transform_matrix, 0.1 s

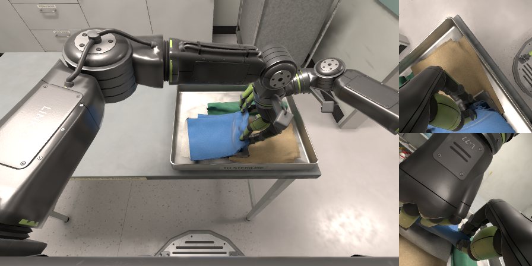R 489 -142 889, 1 50 -86, 0 86 50, 0, tips 14 37 125, 20 53 126, 7 52 127, -10 43 56, -22 42 51. L 388 -138 879, 0 49 -87, 0 87 49, 1, tips 15 -31 126, 25 -47 125, 6 -47 125, -10 -43 56, -22 -42 51. Base. Head 0 55. Camera 96 -3 1326, 57 0 -82, 0 -100 0
right matrix: -1.000 0.001 0.009 0.489 0.005 0.865 0.502 -0.142 -0.008 0.502 -0.865 0.889; gripper: 0.000; thumb: 0.014 0.037 0.125; index: 0.020 0.053 0.126; middle: 0.007 0.052 0.127; ring: -0.010 0.043 0.056; little: -0.022 0.042 0.051
left matrix: -1.000 -0.004 -0.003 0.388 -0.005 0.874 0.486 -0.138 0.000 0.486 -0.874 0.879; gripper: 0.001; thumb: 0.015 -0.031 0.126; index: 0.025 -0.047 0.125; middle: 0.006 -0.047 0.125; ring: -0.010 -0.043 0.056; little: -0.022 -0.042 0.051
base: 0.000 0.000 0.000
head: 0.000 0.958

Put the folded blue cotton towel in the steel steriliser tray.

right matrix: -1.000 -0.001 0.014 0.490 0.006 0.860 0.510 -0.145 -0.012 0.510 -0.860 0.889; thumb: 0.019 0.069 0.111; index: 0.020 0.037 0.119; middle: 0.005 0.035 0.117; little: -0.021 0.041 0.051
left matrix: -1.000 -0.004 -0.005 0.389 -0.006 0.873 0.488 -0.140 0.003 0.488 -0.873 0.878; gripper: 0.000; thumb: 0.019 -0.066 0.111; index: 0.019 -0.034 0.119; middle: 0.005 -0.034 0.117; ring: -0.011 -0.043 0.055
